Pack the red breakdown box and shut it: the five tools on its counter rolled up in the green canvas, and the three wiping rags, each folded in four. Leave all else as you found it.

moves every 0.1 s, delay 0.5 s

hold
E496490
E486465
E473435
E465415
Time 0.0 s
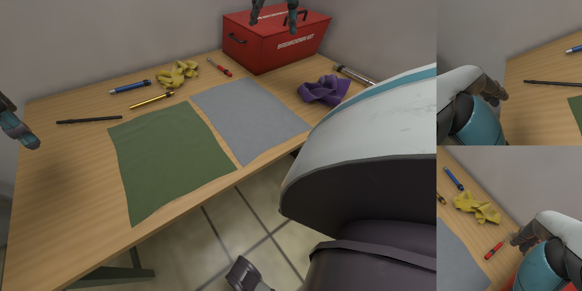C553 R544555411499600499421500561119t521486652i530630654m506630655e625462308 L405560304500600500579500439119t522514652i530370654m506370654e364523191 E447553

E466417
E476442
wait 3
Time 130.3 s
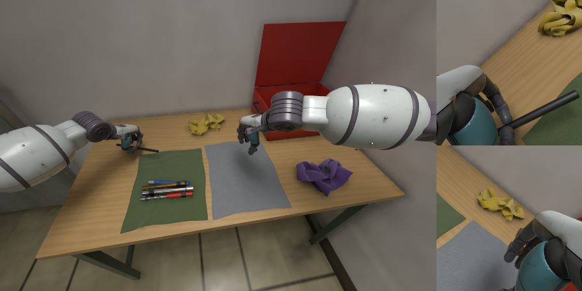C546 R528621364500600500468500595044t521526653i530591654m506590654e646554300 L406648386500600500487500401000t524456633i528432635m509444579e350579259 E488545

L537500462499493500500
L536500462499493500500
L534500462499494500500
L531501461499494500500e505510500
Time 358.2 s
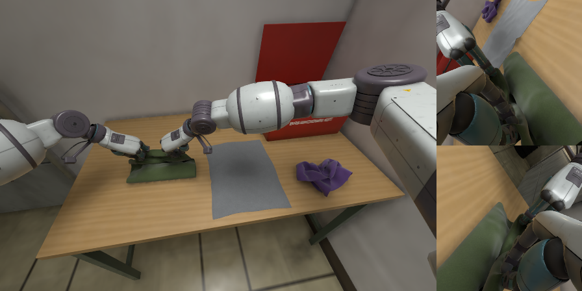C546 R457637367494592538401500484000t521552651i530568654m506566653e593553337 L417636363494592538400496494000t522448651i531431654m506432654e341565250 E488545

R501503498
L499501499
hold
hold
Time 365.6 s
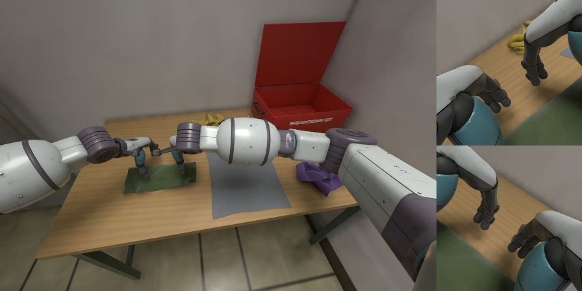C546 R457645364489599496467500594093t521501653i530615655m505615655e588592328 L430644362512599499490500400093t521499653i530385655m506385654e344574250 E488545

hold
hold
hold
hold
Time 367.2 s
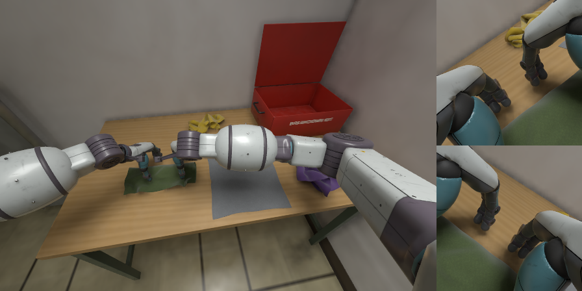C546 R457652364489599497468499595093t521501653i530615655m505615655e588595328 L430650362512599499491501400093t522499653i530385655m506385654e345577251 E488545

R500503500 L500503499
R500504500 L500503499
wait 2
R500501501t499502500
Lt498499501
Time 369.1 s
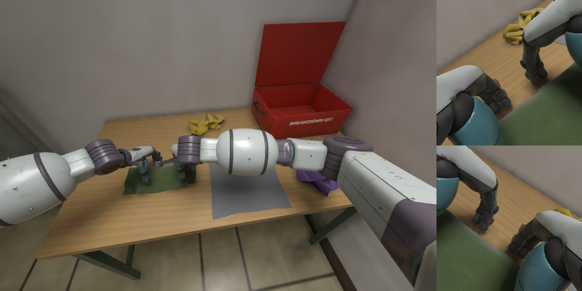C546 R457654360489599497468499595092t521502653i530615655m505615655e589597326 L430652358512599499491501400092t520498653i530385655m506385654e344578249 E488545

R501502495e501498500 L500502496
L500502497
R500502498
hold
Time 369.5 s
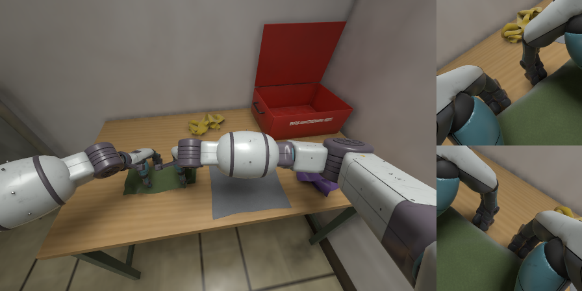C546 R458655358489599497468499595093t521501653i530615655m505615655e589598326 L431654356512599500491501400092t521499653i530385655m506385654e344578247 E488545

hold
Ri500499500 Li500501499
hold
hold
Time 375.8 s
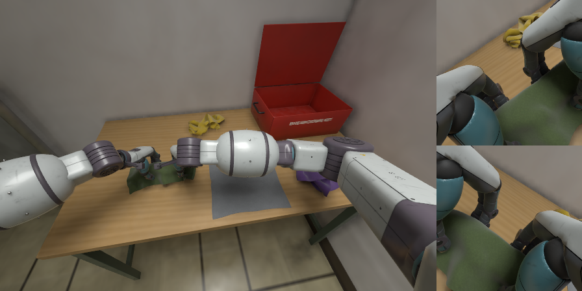C546 R457652359488599498468498595035t521531653i530587655m506584654e589597327 L431650357512599502491503400040t522471653i530413654m505408654e343578248 E488545

Rt500501499 Lt500488498i500504499
Rt500504499i500495499m500498500 Lt500486497i500506499m501507499
R500500500t501512497i500490498m500496499 L499505501t501477494i500511497m500510497
R500499500t502520495i500485496m500493498 L499504501t501475494i500512497m500511497
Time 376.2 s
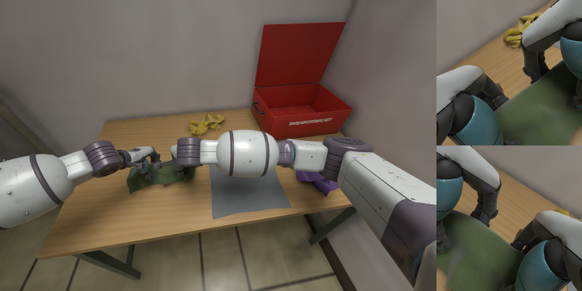C546 R457652359488599498468498595036t521530654i530588655m506585654e589597327 L431650357512599502491503400039t522471653i530414654m505408654e343578248 E488545

R500498501t502524493i500482496m500492498 L499504501
R499498501t501520494i499483496 L500502501t501482495i500510498m500508499
R499497500t501519494m500496499 L500500500t501483495i499512497m500506499
R500496499t501520494i500482495m500495499 L500500499t500482495i499513497m500506499
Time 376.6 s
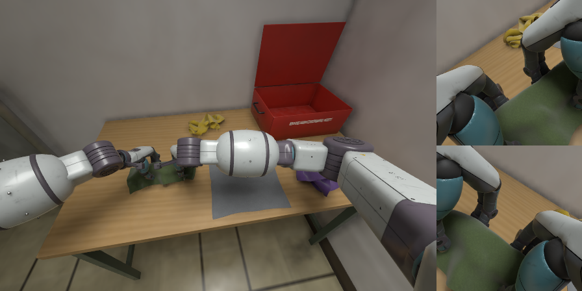C546 R457652359488599498468498595034t521531653i530587655m506584654e589597327 L431650357512599502491503400038t522471653i530415654m506409655e343578248 E488545

R500496500 L500499499i500514497m500506499
R500496501i500482495 Lt500482495i500515497m500506499
R500497500t500521493i499482495m501495498 L500497500t500483494i500515496m500505499
R501497500 L500497500t500482494i500515496m500505499
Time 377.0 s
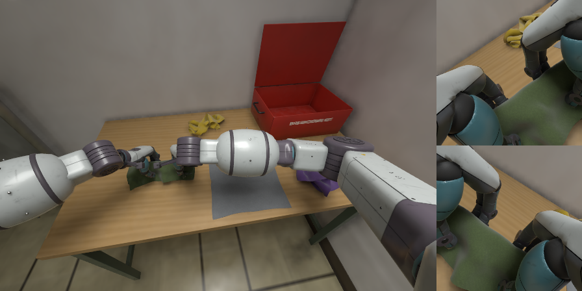C546 R457652359488599498468498595021t523539652i529583654m506578653e589597326 L431650357512599502491503400024t523461651i530416653m506416653e344578247 E488545

R501497500i500482495 L500496500i500515496m500505499
R501497500 L499496500i500515496m500504499
R500497500m500496499e500495503 L499496500t501485495m500503499
R500497500 Lm500503500
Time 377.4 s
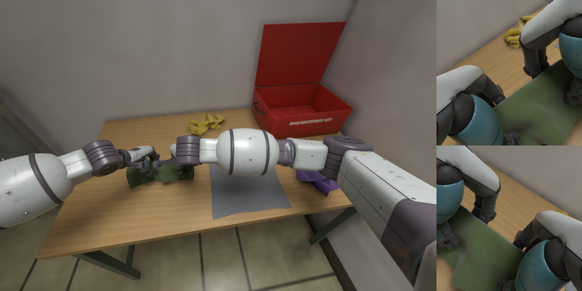C546 R457650359488599498468498595019t524540652i530582654m506576653e589596326 L431650357512599501491502400018t523458651i529418654m506420653e343577247 E488545

Rt500520493 L500497500t501484495i500514496m500503500
Ri500483495 Lt501483494m500504499
Rt500521493m500496499 Li500515496
R500499499
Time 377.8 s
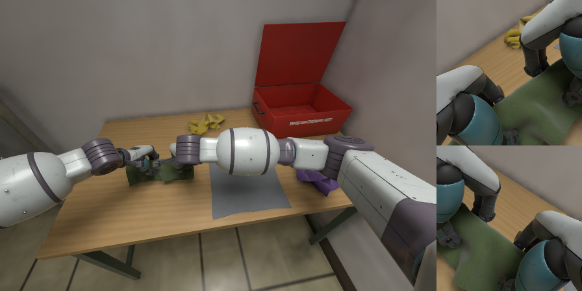C546 R457649359488599498468498595016t524541652i530580654m506575652e589596327 L431649357512599501491502400011t523454650i530422653m506424652e343577247 E488545

Lt501482494
Ri499482495m500495499 Lm500504499
Li499516495
Rm500495498
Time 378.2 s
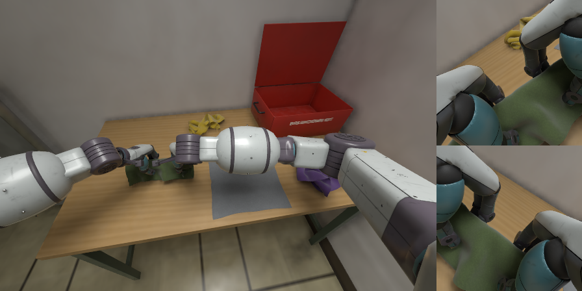C546 R457649359488599499468498595016t524541652i530580654m506574652e589595327 L431648357512599501491502400010t523455651i530421654m506425652e343577247 E488545

Rt500522493i500482494 Lt501481493
R501498500 L500498500
R501497500 L500497500
R500495499m500495498 L500494500
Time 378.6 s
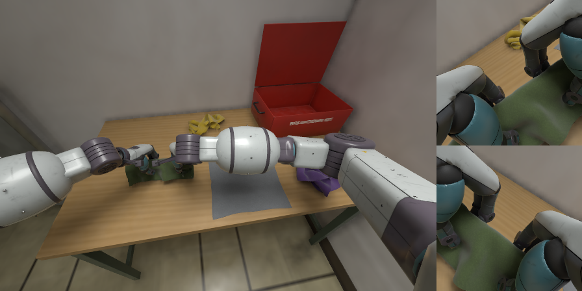C546 R457649358488599499468498595016t524541652i530580655m506574653e589595327 L431648357512599501491502400010t523455651i530422654m506426652e343577247 E488545

R500493499 L499492499
R500491499 L499491499m500504499
R501492499 L500491500e498493500
R501493499i499482494 L500490500
R501492499 L500490500i500516495
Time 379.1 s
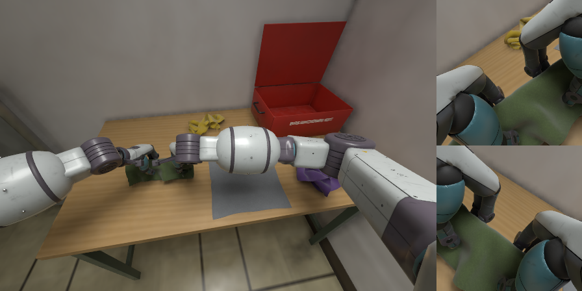C546 R457648359488599499468498595015t524541652i530580655m506574653e589595327 L432647357512599501491502400010t523455651i529422654m506426652e343577247 E488545

R501492499 L500489499
R501492500 L500488500
R501492500 L500488500
R501492500 L500490500
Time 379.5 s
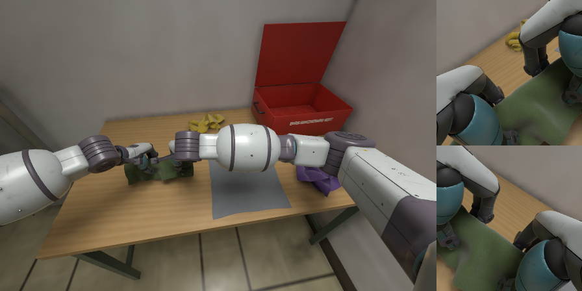C546 R457646358488599499468498595015t524541652i530580655m506573653e589594328 L431645356512599501491502400010t523455651i529422654m506426653e343575247 E488545

R501493499 L500491500
R501495500 L500492500
R501497500
hold
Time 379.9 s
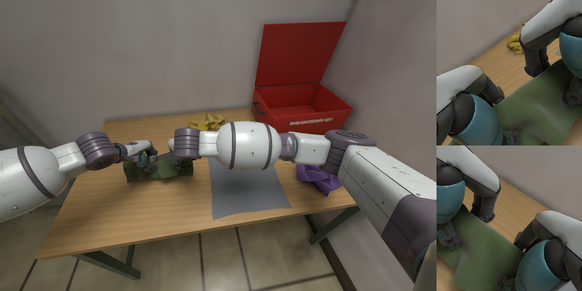C546 R457643358488599498468498595015t524541652i529579654m506573653e589593328 L431642356512599501491502400010t523455651i529422654m506426653e343574247 E488545

hold
hold
hold
hold
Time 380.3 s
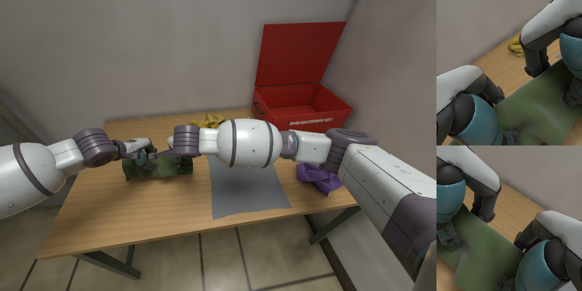C546 R457640358488599499468497595015t524541652i529579654m506573653e589592329 L431639357512599501491502400010t523455651i529422654m506426653e342573247 E488545

hold
R500494499 L500492500
R500490499 L500487500
R500486499e500491504 L500483500
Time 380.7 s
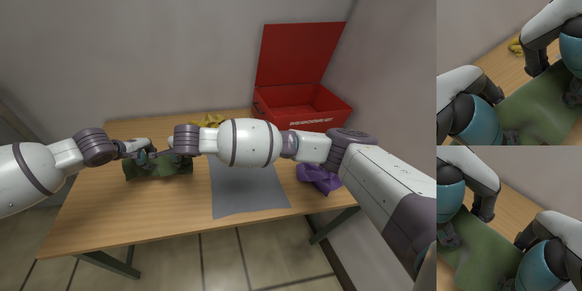C546 R457640358488599498468498595015t524541652i529579654m506573653e589592329 L432639357512599501491502400010t523455651i529422654m506426653e342573247 E488545

R501487499e500490504 L500484499
R501487499 L500484499
R501488500 L500486500
R501492500 L500490500500500499500
hold
R500499499
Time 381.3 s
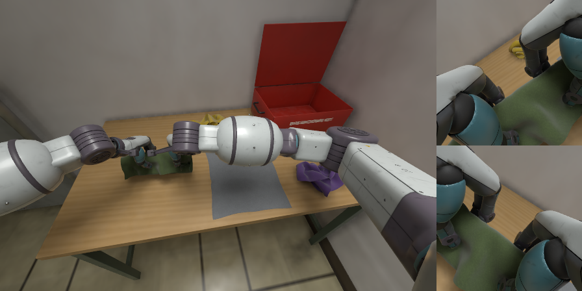C546 R457637358488599499468498595015t524541652i529579654m506573653e589590329 L431636357512599501491502400010t523455651i529422654m506426653e342572247 E488545

hold
hold
hold
hold
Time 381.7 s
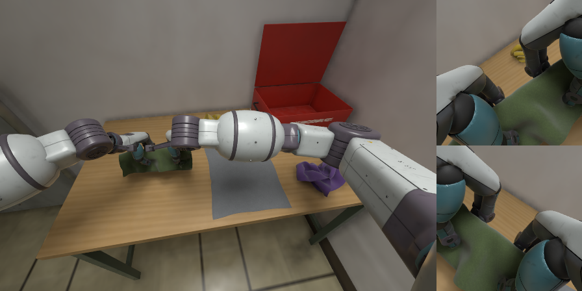C546 R457633359488599499468497595015t524541652i529579654m506573653e589588330 L432632357512599501491502400010t523455651i529422654m506426653e342570247 E488545

B501500498
B503500496
B504499494
B505499492
L500498500 B507498490
B508498488
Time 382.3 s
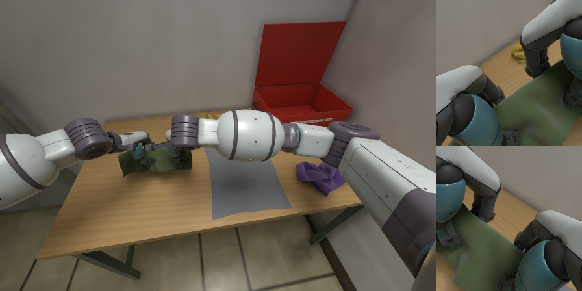C546 R457632358488599499468498595015t524541652i529579654m506573653e589588330 L432632357512599501491502400010t523455651i529422654m506426653e342570247 E488545

B509498487
B509499486
B510498485
B511498485
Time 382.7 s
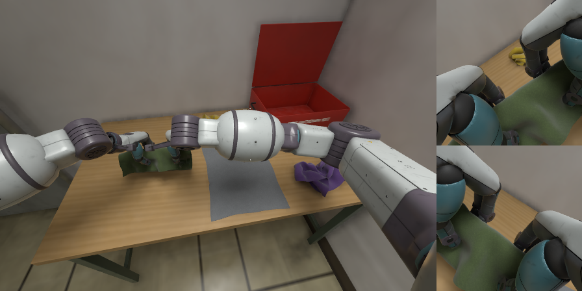C546 R457633358488599499468498595015t524541652i529579654m506573653e588588330 L432632357512599501491502400010t523455651i529422654m506426653e341570246 E488545

B511498484
B511498484
B511498483
B511498484
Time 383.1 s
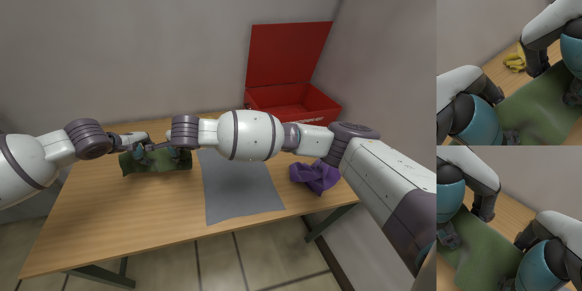C546 R457633358488599498468498595015t524541652i529579654m506573653e588588330 L431632357512599501491502400010t523455651i529422654m506426653e341570246 E488545

B510498485
B510498486
B509498487
B508498488
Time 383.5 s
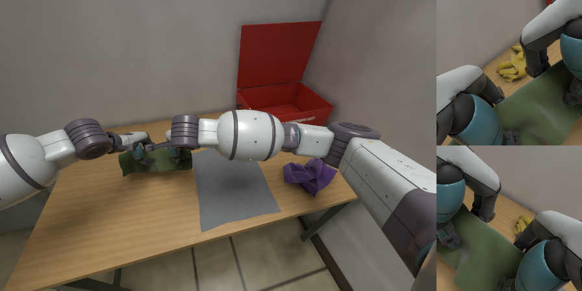C546 R457633358488599498468498595015t524541652i529579654m506573653e588588330 L432632357512599501491502400010t523455651i529422654m506426653e341570246 E488545

B507499490
B506499491
B504499493
B503499496
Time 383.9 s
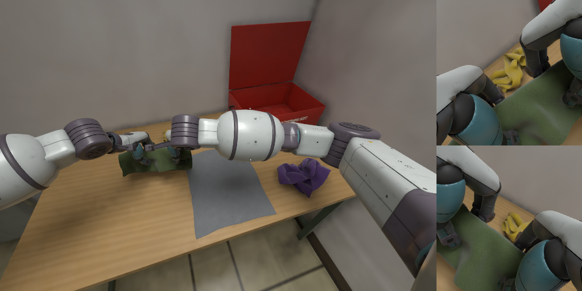C546 R457633358488599498468498595015t524541652i529579654m506573653e588588330 L431632357512599501491502400010t523455651i529422654m506426653e341570246 E488545

hold
B501500499
B501500497
B503500495
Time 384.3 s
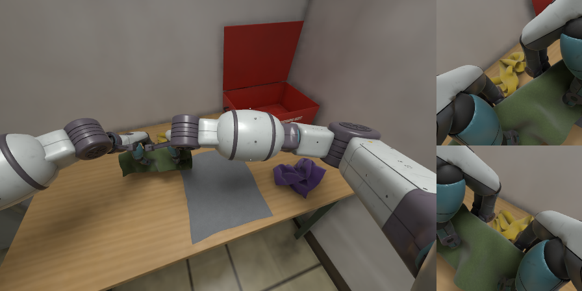C546 R457633358488599498468498595015t524541652i529579654m506573653e588588330 L432632357512599501491502400010t523455651i529422654m506426653e341570246 E488545

B504499494
B506499492
B507499490
B509499488
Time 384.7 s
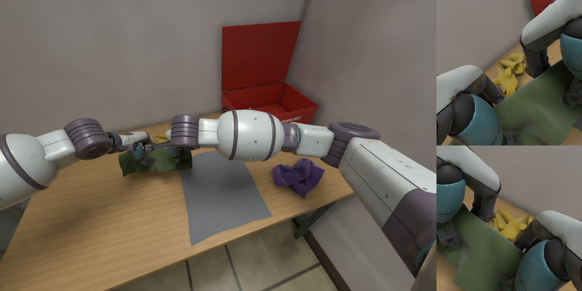C546 R457633358488599498468498595015t524541652i529579654m506573653e589588330 L432632357512599501491502400010t523455651i529422654m506426653e342570247 E488545

B509498486
B510498485
B510498484
B511498484
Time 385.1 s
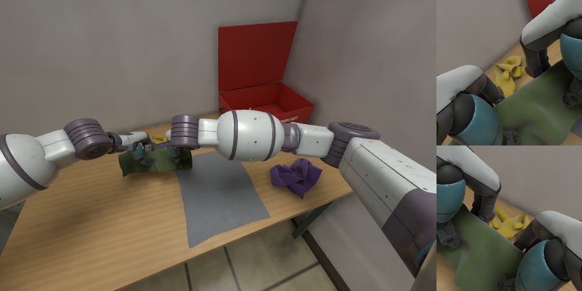C546 R457633358488599499468498595015t524541652i529579654m506573653e588588330 L431632357512599501491502400010t523455651i529422654m506426653e341570246 E488545

B511497484
B511498484
B511498484
B511498484
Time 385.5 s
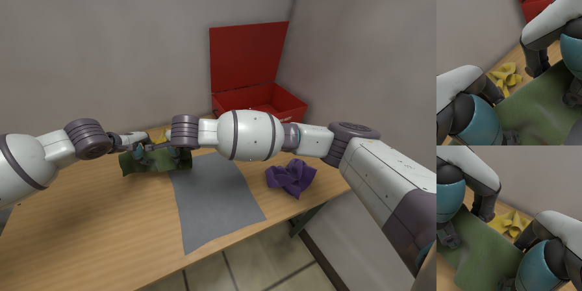C546 R457633358488599499468498595015t524541652i529579654m506573653e588588330 L431632357512599501491502400010t523455651i529422654m506426653e341570246 E488545

B510498485
B509498486
B508498488
B507499490
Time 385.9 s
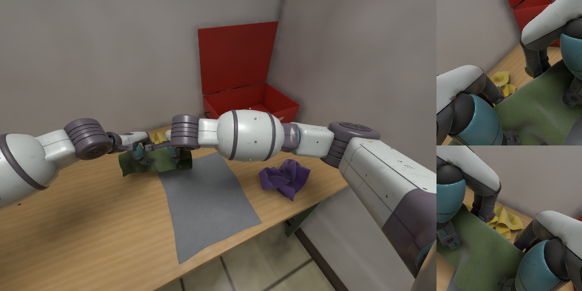C546 R457633358488599498468498595015t524541652i529579654m506573653e588588330 L431632357512599501491502400010t523455651i529422654m506426653e341570246 E488545

B506499492
B505499493
B503499495
hold
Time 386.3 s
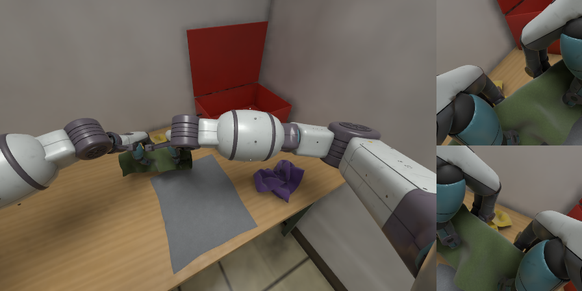C546 R457633358488599498468498595015t524541652i529579654m506573653e588588330 L432632357512599501491502400010t523455651i529422654m506426653e341570246 E488545

hold
hold
hold
hold
